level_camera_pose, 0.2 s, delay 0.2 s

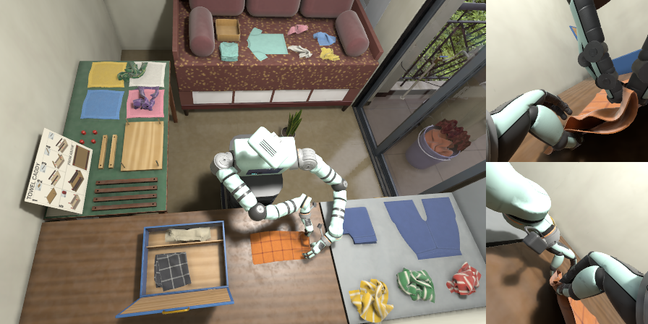R 503 1500 332, 6 96 -27, 23 -27 -93, 0, tips 11 33 105, 15 43 105, 4 41 105. L 500 1553 239, -63 77 -12, 40 45 80, 35, tips 13 -16 104, 18 -62 105, 3 -63 105. Base. Camera 1580, 8 89 45, 100 -9 0
R626875333506596473523473407000t500500500i500500500m500500500 L625888310437577488540545580035t500500500i500500500m500500500 B500500500

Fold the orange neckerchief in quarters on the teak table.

Rt503519492i501488495m500495497 L626888309437577488540545580023t500494500i500507500m500507500
